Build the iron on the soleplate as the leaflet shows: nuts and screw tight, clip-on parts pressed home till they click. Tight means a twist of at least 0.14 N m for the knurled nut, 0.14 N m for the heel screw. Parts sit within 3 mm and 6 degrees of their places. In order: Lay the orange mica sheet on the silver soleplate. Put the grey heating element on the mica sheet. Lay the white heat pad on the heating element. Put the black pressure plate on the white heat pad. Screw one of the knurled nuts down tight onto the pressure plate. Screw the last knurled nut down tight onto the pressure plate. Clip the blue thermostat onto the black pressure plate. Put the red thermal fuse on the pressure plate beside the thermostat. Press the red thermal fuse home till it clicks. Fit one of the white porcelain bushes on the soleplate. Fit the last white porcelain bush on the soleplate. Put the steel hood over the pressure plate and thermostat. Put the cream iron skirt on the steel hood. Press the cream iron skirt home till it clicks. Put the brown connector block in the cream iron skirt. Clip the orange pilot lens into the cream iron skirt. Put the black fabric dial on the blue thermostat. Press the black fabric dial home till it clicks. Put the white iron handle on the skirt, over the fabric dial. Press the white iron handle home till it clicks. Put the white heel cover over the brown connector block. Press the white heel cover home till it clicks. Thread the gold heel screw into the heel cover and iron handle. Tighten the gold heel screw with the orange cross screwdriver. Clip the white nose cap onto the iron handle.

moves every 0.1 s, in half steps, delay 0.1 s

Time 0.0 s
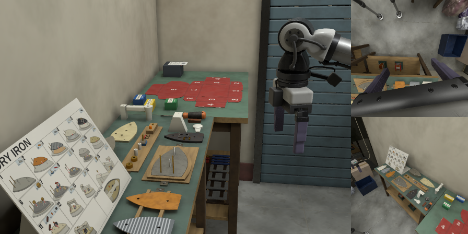C520 R563583443500600500510500400110e645550417

hold
B504499498
B513498492
B526496484
B539493475
B551490469
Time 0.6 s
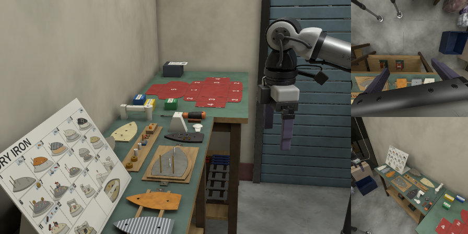C520 R555582448500600500507500400110e639550419

B559489464
B564488461
B565487459
B564487460
B560488462
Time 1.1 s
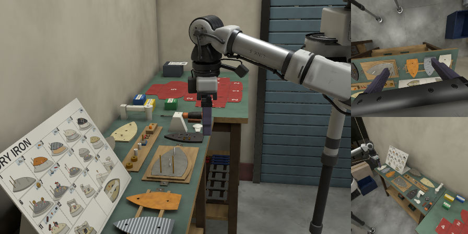C520 R516583473500600500493500400110e597550432

B553490466
B543492472
B532494480
B519497488
hold
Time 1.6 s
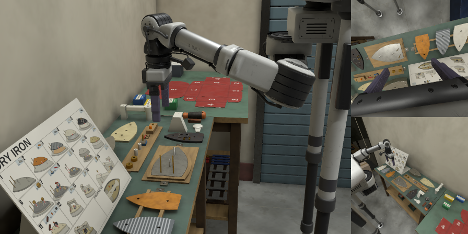C520 R489583495501600500483500401110e563550447

hold
hold
hold
hold
hold
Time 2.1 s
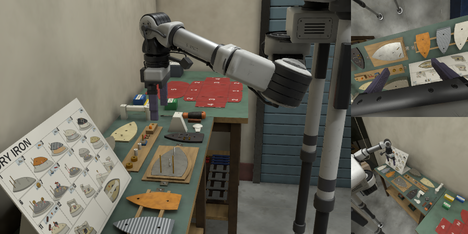C520 R489583495500600500483500401110e561550448

hold
R500496500
R500486500e500486500
R500470500e500468500
R500458500e500458500
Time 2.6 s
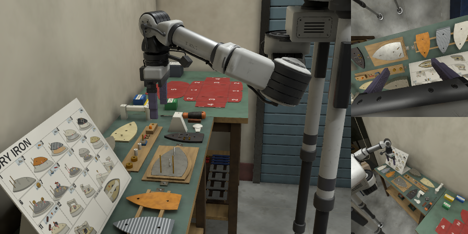C520 R488581495500600500483500401110e561549448

R500462500e500462500
R500476500e500476500
hold
hold
hold
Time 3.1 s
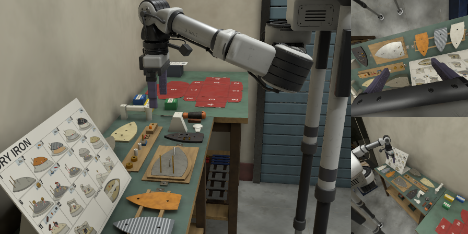C520 R488574495500600500483500401110e561542448

hold
E502501
E518506
E544516
E570525
E578528
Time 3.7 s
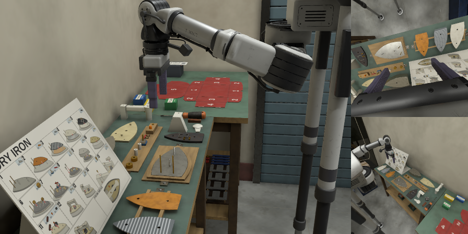C520 R488574495500600500483500401110e561542448

E563522
hold
hold
hold
hold
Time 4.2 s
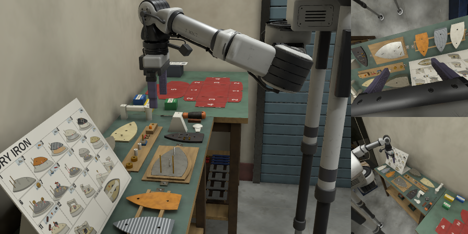C520 R488574495500600500483500401110e561542448

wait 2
R500502500500496500486
R499512494500480500500e518472499
R498524488500458500500e533440502
R499536482500430500500e537438504
R498546478500412500500e529466501
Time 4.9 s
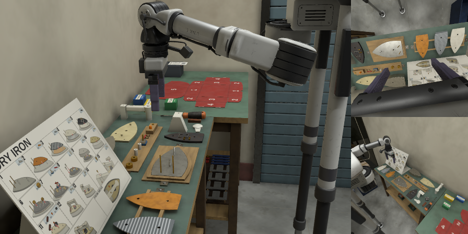C520 R488577494501600500497500400106e564536449

R498550474500402502500
R498552474500400502500
R500552474500400500500e513516494
R500552474500398500500e509520494
R497554472500398500500
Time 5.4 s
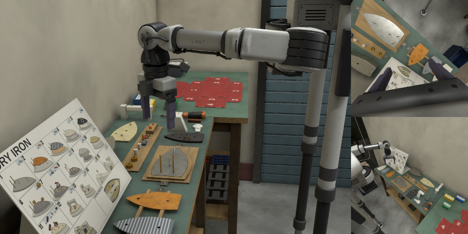C520 R488589488500600500572500431096e569533448

R498554474500398502500
R498554474500398502500
R500554474500398500500
R500552474500400500500
R498552474500400500500
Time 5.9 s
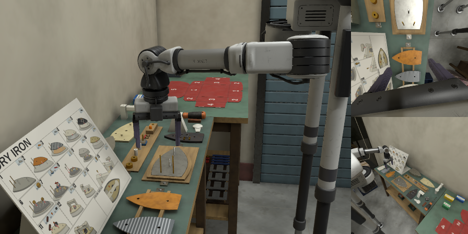C520 R488603481500600500599500515096e571536447

R498552474500398500500
R498554474500398502500
R500550476500402502500
R500546478500410500500
R499542482500432500500
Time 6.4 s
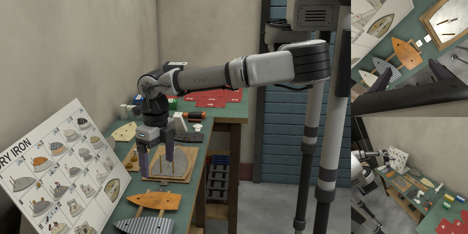C520 R487617475500600500551500586096e571539447

R498542488500456500500
R499536494500478500500
R500528498
R500516500
hold
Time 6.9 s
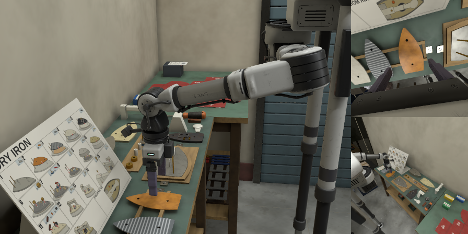C520 R487627472500600500517500599096e570543446

hold
hold
hold
R500520502
R501540504
R499552508e493536497
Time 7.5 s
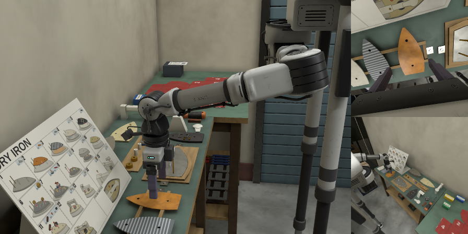C520 R487630472500600500517500599096e570544446

R499550506
R501542506
R500528502
R500514500
hold
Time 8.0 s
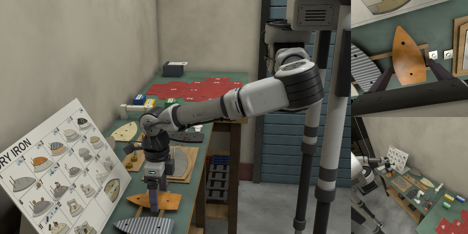C520 R487640473500600500517500599096e568551446

hold
R498500500500500502483
hold
R500500500500500500500
hold
hold
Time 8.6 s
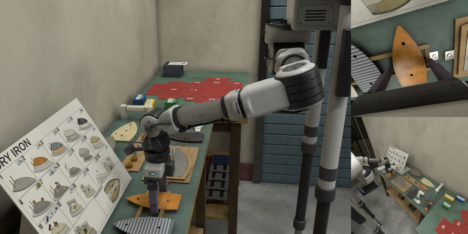C520 R487640473499600500517500599095e568551446

hold
hold
R500500500500500500496
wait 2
R500478502
R502452510
R505432530500504500500
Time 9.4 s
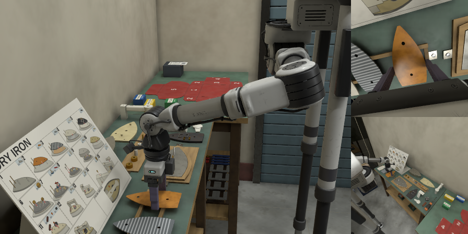C520 R487638474500600500517500599082e568550446

R507428554500514500500
R510442567500546500500
R511460575500578500500
R513474585500596498500
R512480595500598498500
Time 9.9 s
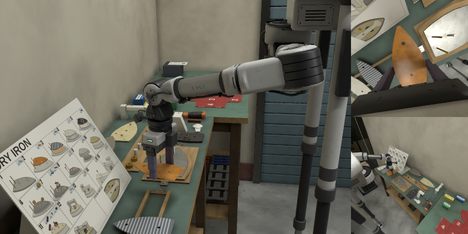C520 R489623489499600500553500585082e567541447

R514486605500596500500
R515488611500594500500
R515488611500594500500
R514492605500588500500e437508521
R513502585500572500500
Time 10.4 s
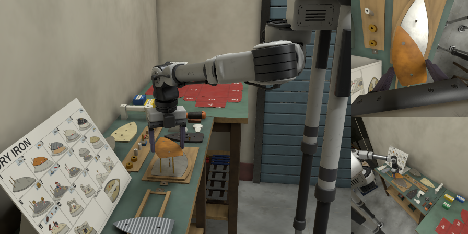C520 R493619516499600500599501516082e555539451

R509514563502554500500
R504534536502530500500
R502548514
R500544502500502500500
R500530498
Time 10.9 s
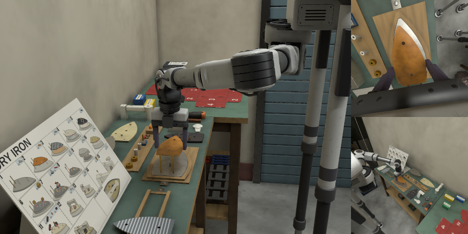C520 R495627527500600501599500483082e544544454

R500516500
hold
hold
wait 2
R500506498
R500512498502498498500
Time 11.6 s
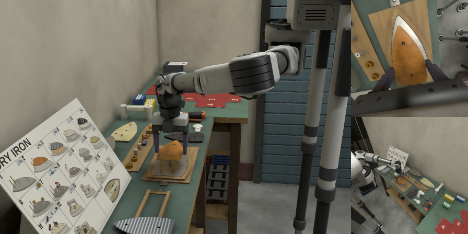C520 R495630527500600501598500482082e543546455

R500514498
R500514498
R500520500
R500526500
R500530500
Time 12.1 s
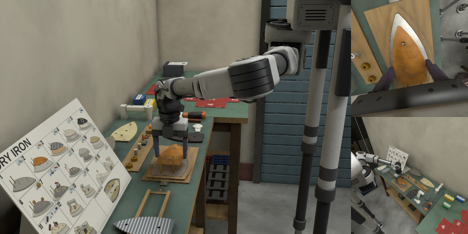C520 R495634527501600501599500483082e543548455

R500528500
R500518500
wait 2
R500500500500500500510
R500500500500500500509
hold
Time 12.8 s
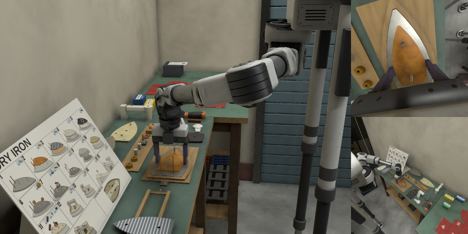C520 R495639527501600501599500483082e542551455

R500498500
hold
hold
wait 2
R498482490
R496468476500494500505
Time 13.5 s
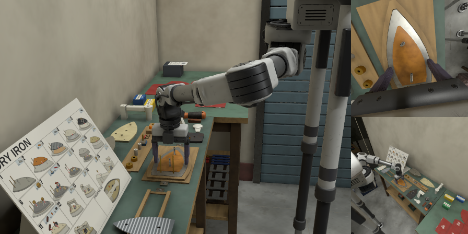C520 R495638527501600501599500483091e542551455

R491468447500472500500
R486482417500450500500
R484492397500440500500
R484496393500440500500e565500477
R484498393498442500500e561504479
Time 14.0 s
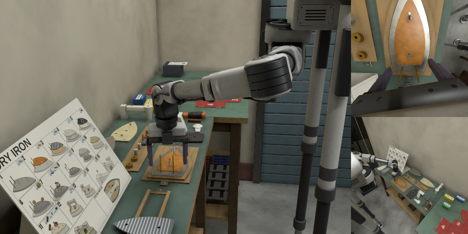C520 R492633511500600501599500512096e553547450

R483498391498442500500
R483496391500442500500
R483496391500442500500
R484498393498442500500
R484498393498442500500
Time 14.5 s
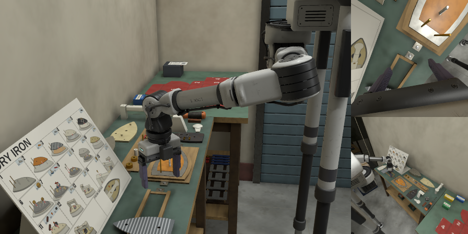C520 R488632484500600501580499560096e566547447

R484496393498442500500
R484496393500442500500
R484498397500444500500
R486500407500448500500
R489508425498458500500
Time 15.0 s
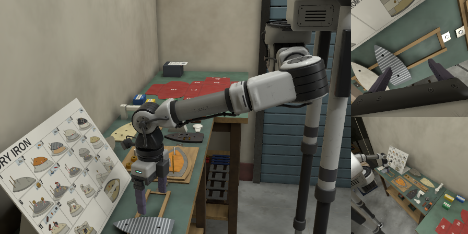C520 R484631456500600501540499592096e570548446

R492518444498470500500
R495524468498484500500
R498522488
R500512498500500500500
R500504500
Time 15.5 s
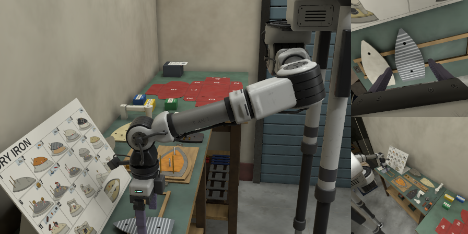C520 R482636444500600500517500599096e568551446

hold
hold
hold
R500510500
R500520502
R500524502
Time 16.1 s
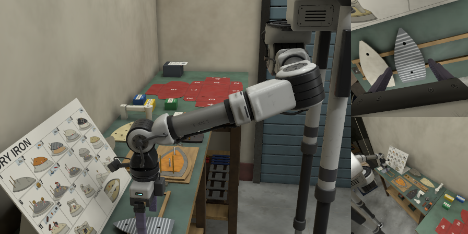C520 R482637444500600500517500598096e568551446

R498516500
R500508500
hold
hold
R500500500500500500483
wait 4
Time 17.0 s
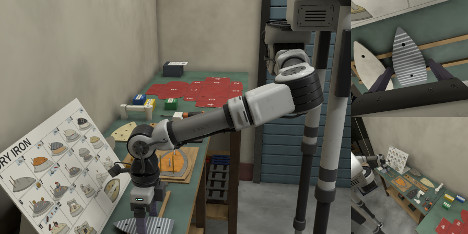C520 R482640444500600500517500598096e568553446

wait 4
R500500500500500500496
hold
hold
R501478504
R500454512500502500500
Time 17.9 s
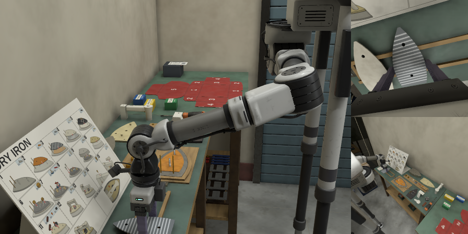C520 R482640444500600500517500598081e568553446

R504440538500518500500
R510442567500536500500
R514456593500552500500e512476500
R516468605500560500500
R517480611502562498500
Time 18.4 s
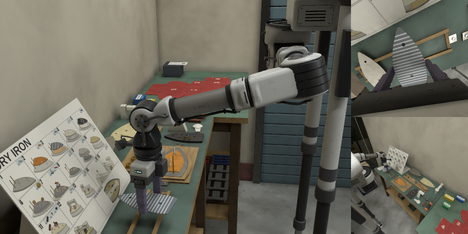C520 R483628457500600500539500592081e570545446

R517484611502560498500
R517486611500560500500
R517484611500560500500
R517484611502560500500
R517484613502560498500
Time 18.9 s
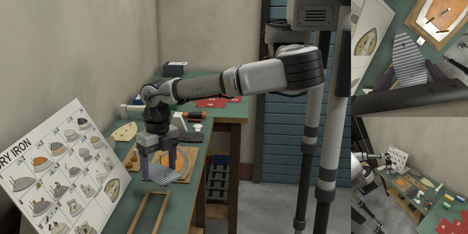C520 R488623485500600500581500559081e567542447

R517486611500560500500
R515484611500560500500
R516486607502558500500
R515490601502556500500e443504520
R513502585500546500500e445512520
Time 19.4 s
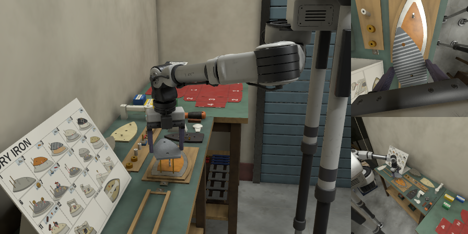C520 R492619513500600500600500509081e554539451

R510518567500534500500
R506538537500520500500
R502548514
R500544502
R500530500
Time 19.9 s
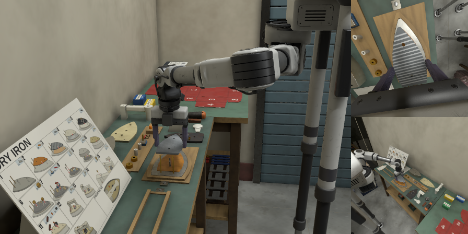C520 R495625527500600500598500482081e544544455

R500516500
hold
hold
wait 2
R500506500
R500512500
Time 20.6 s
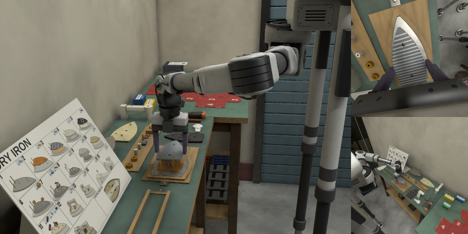C520 R495629527500600500598500483081e543546455

R500514500
R500514500
R500518498
R500524500
R500528500
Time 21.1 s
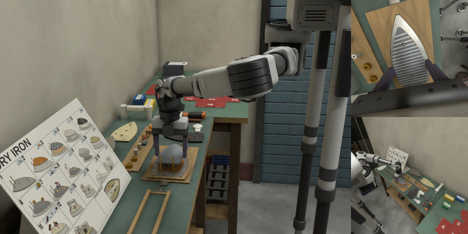C520 R495633527500600500599500483081e542548455

R502528500
R500516500
R500506500
hold
hold
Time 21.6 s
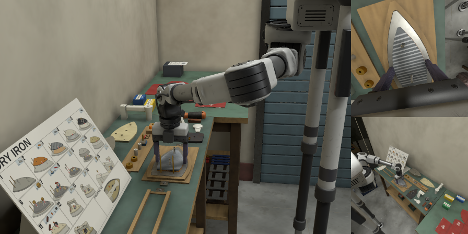C520 R495638527500600500599500483081e541551455

R500500500500500500510
hold
hold
hold
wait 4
R498480490
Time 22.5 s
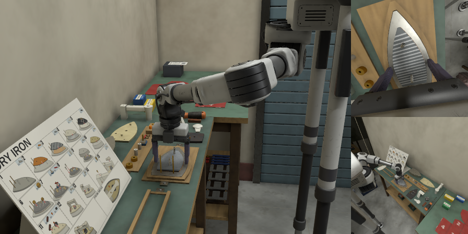C520 R495638527500600500599500483091e541551455

R496464476500496500505
R490466445500478500500
R488482417500460498500
R484492395500452498500
R483496389500454500500
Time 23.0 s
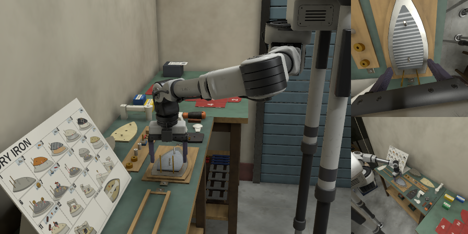C520 R493632515501600500600499501096e549547452

R483498389500454500500e561504479
R483500389500454500500
R481500390500454500500
R483498389500454500500
R483498389500454500500
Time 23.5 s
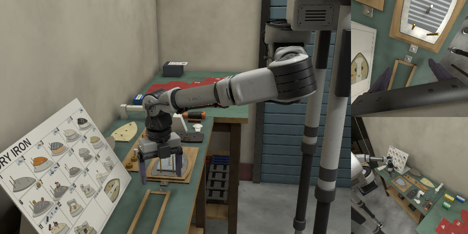C520 R488632486501600501591499541096e564547447

R483498389498454500500
R483500389498454500500
R483498391500454500500
R483498391500454500500
R481498390498454500500
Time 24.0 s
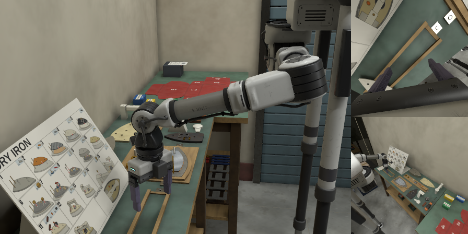C520 R484632458501600501567498574096e569547446

R481498390498454500500
R483498391500454502500
R484500395500456502500
R483502403498460500500
R486508421498466500500
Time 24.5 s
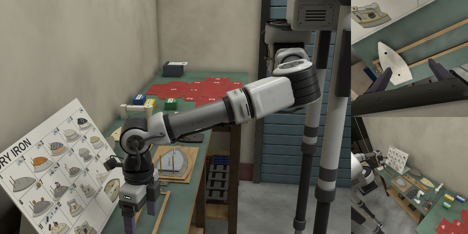C520 R479631430500600502532499595096e566550446

R490518441498474500500
R496524466500486500500
R498522486
R500514498
hold
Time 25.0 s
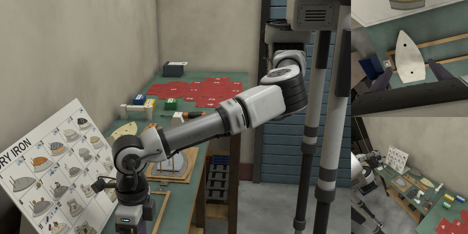C520 R477636419500600501517499599096e560555448

hold
hold
hold
R500510500498500500500
R500520500
R500522502
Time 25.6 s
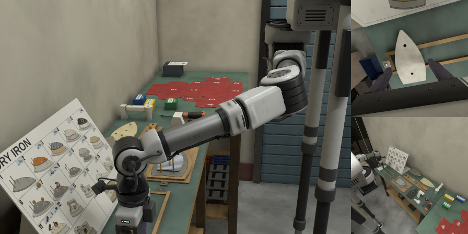C520 R477637420500600500517500599096e560555448

R500516500
hold
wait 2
R500500500500500500482
hold
hold
